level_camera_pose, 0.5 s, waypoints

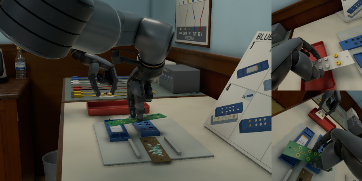R 4 213 807, 1 100 0, -22 0 97, 10, tips 16 27 124, 25 63 126, 6 45 64, -13 42 57. L -100 200 1034, 11 96 -27, -92 0 -38, 15, tips 17 -24 123, 25 -69 125, 6 -44 67, -13 -41 60. Camera 275, 0 19 98, 100 0 0
R501553452501600500478500597010t500500500i500500500m500500500r500500500 L475550509511596473408500462015t500500500i500500500m500500500r500500500

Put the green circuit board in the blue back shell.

R495553455500600500442500582000t502516495i498483494r500499501 L475550509511596473408500462000t501495499i499505499
